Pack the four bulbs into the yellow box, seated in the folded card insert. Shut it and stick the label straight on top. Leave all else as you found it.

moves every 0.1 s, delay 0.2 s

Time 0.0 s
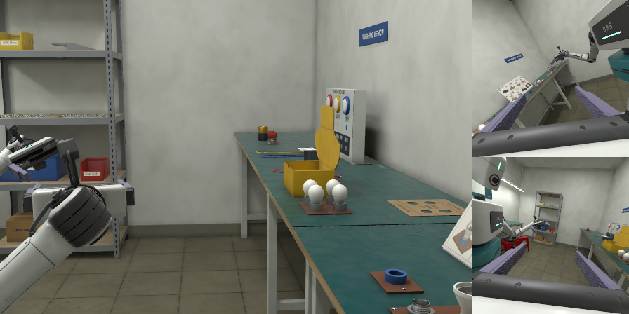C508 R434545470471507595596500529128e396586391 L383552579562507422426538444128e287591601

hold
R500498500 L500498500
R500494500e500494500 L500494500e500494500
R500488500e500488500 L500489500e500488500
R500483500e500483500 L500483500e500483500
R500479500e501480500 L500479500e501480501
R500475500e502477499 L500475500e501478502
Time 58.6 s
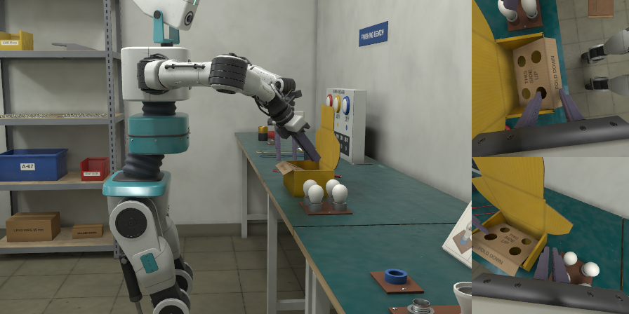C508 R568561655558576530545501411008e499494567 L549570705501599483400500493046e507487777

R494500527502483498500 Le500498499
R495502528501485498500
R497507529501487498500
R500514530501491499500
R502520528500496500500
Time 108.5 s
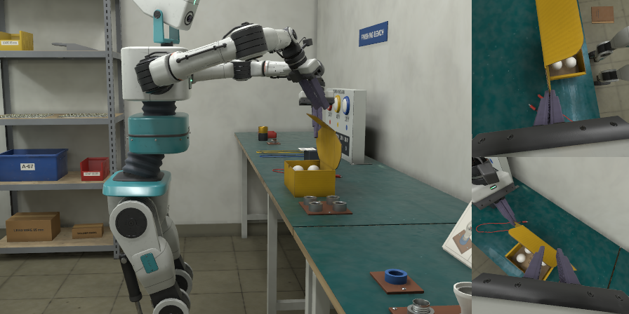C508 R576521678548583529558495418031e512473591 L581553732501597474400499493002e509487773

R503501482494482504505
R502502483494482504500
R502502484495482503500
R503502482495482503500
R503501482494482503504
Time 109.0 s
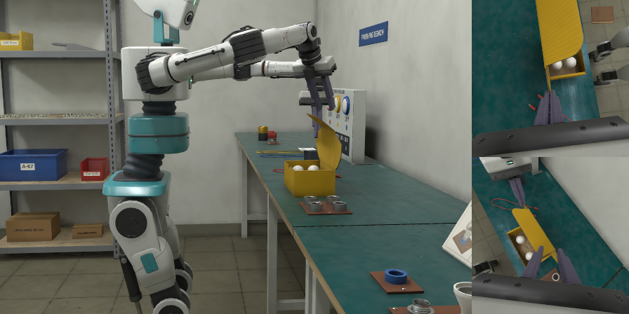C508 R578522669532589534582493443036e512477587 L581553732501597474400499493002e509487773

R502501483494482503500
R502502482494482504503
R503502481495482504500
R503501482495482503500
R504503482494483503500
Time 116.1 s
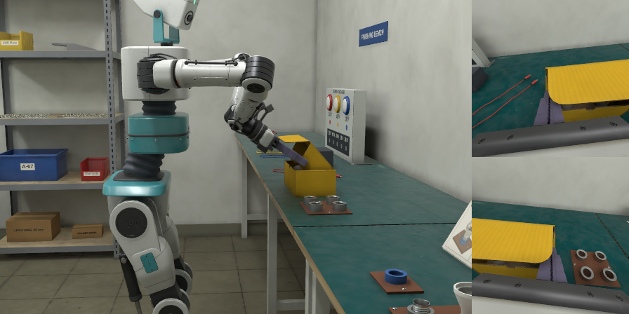C508 R562567668583556505503504400002e519494600 L558567715583556507511497401002e510484769

R499499500
R496498499
R491497499
R484496499499500502500
R478495498499500505500
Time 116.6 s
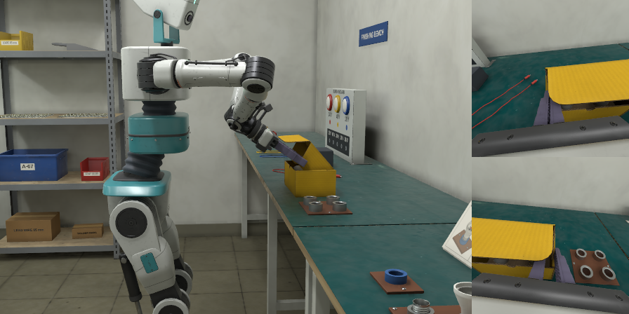C508 R560566668583556504502504400020e519494600 L558567715582556507511497401002e510484769

R481495494500500507500
R487496488500500508500
R491494481498499510500e490482473
R491490476497497512503e485474467
R493486479497492511500
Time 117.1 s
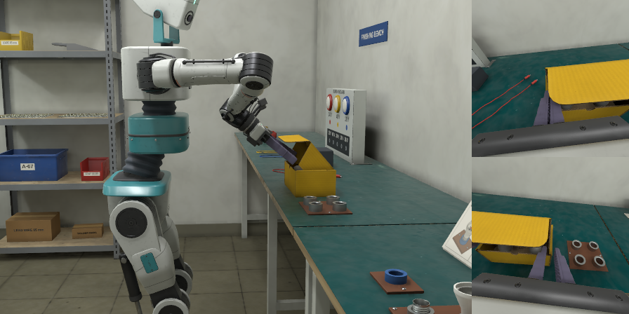C508 R551564664576565504502503400020e517492596 L558567715582556507511497401002e510484769

R497485485496488507500
R500486490495484504500
R501485493495482502500 L500501500
R501485493496482502500
R500485494495482502507
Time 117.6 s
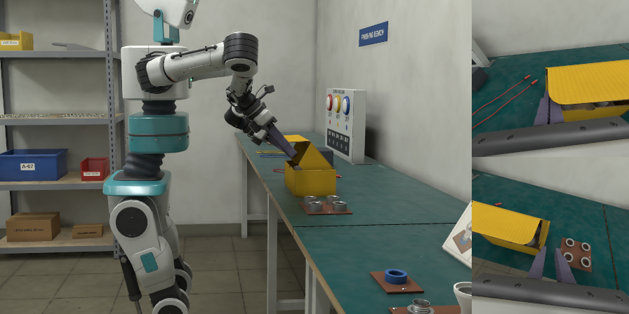C508 R549556655564576513523497403023e507480578 L558567715583556507511497401002e510484769

R501485496495482501500
R502486499495482501510e482487488
R505486507495482502500
R508485517495481502510
R509486525495481501500
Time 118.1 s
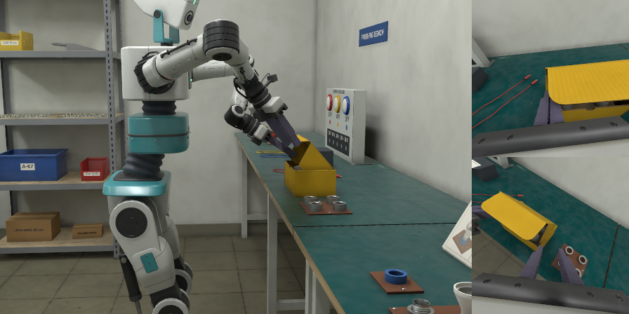C508 R549549654555579526554490417040e495473567 L558567715583556507511497401002e510484769

R510486528495481501510
R511486530495482502500
R511486530495482501504
R509489529495481501500e515493524
R508492527495481501505e515497524
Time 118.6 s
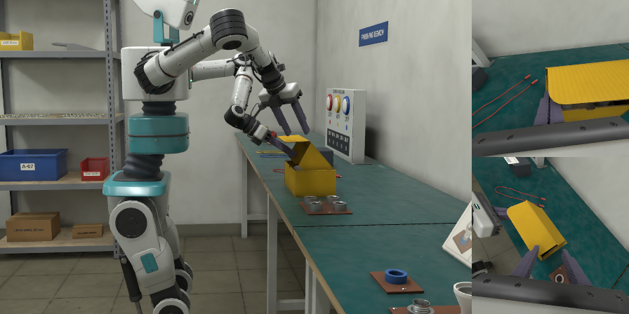C508 R555540668542584536580486441064e499466575 L558567715583556507511497401002e510484769

R507497526496482501500e516503523
R506502526496482501504
R505504525495481501500
R504506524495481501503
R505506523495482501500
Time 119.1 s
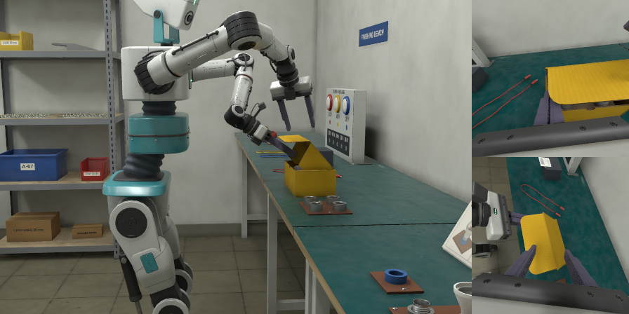C508 R559538683526588540595484474073e508466588 L558567715583556507511497401002e510484769

R505507521496483501500 L501500500500500500518
R503510517497487501500
R502514511498491501500 L500499500
R501513506 L496498500
R501510502500499499500 L491498499
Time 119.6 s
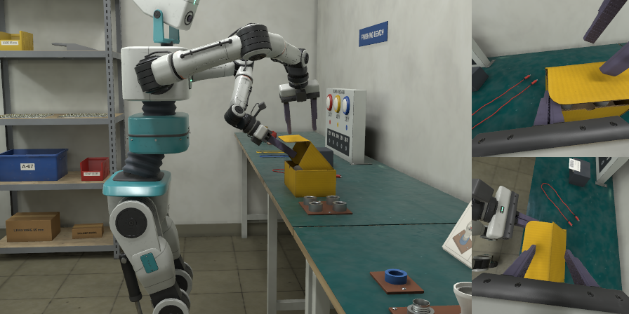C508 R561542693512591539599486502076e516472602 L558567715582556507511497401002e510484769

R500506500500500499500 L483496499499500503500
L478495499499500505500e498491501
L482496502500500506500e496491506
L488499505499501506493e493493513
L492500510497503508500e486488526
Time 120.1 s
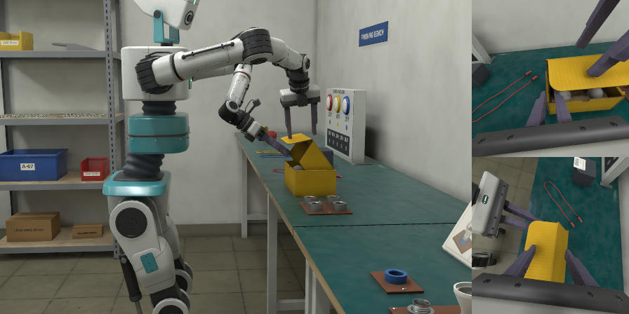C508 R561546694511592538599485507076e517475604 L550565715580560507511497401020e510482770

L494500513495506510489
L498500513493509510500e468492548
L503501511492511510492e463501550
L510501508492510508500e467507541
L517502504494508506500e478510527
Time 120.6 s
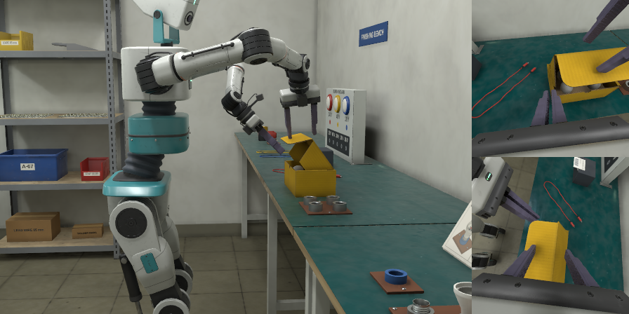C508 R561546694511592538599485506076e517475604 L547565720569572493501490401000e500477786

L523508499496505504500e494516509
L525512495e506516498
L518514495499501500500
L510513497
R500501500 L503511499
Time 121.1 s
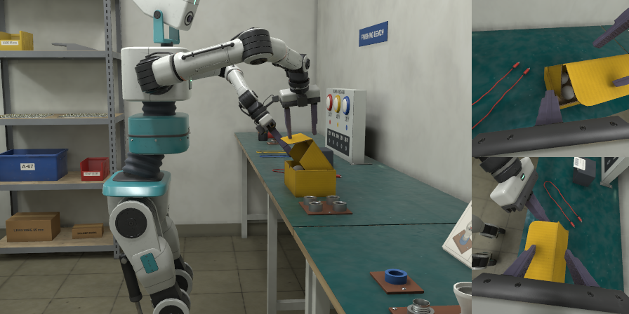C508 R561546694511592538599486506076e517475604 L558569721561577481492481402000e492483797

L500506500500500500500
L500506501
hold
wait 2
R500507500500500498497
R499513500500500495500
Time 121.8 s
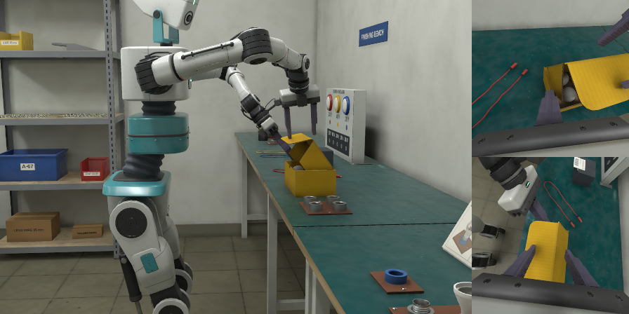C508 R561546694511592538599485506076e517475604 L559571720562576480491481402000e493486796

R499515500500500493500
R500514500501500492497
R502514500501500492500
R503513500500500493494e499496500
R504511500500500494500e499496501
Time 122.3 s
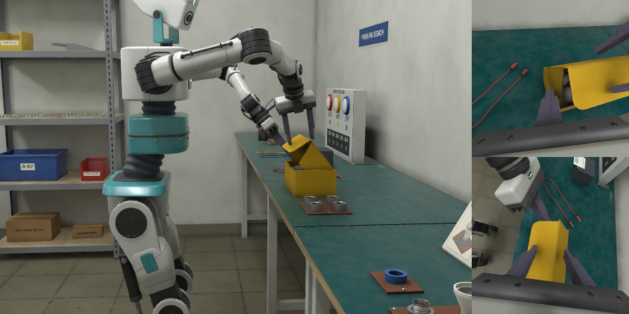C508 R560552694520590539597476506070e517475602 L559571720562576479491481402000e493486796

R506510500500500494494
R507509500500500493500
R506509500500500492497
R501511500500500490500
R495514499501500488500
